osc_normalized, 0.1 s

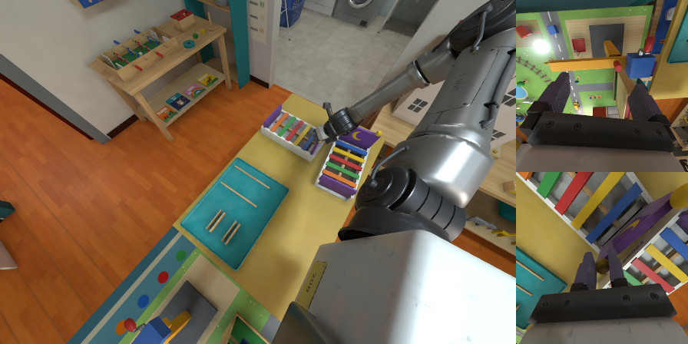R 221 -596 170, 27 -21 -94, -62 -78 0, 22. L 349 383 329, 8 -5 -100, -28 -96 2, 94. Base. Head -57 64. Camera 194 -51 795, 24 -36 -90, -84 -55 0

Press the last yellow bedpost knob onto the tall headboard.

[0.001, 0.000, -0.015, 0.000, 0.000, 0.000, 0.97, 0.000, 0.000, 0.000, 0.000, 0.000, 0.000, -1.00, 0.000, 0.000, 0.000, 0.000, 0.000]
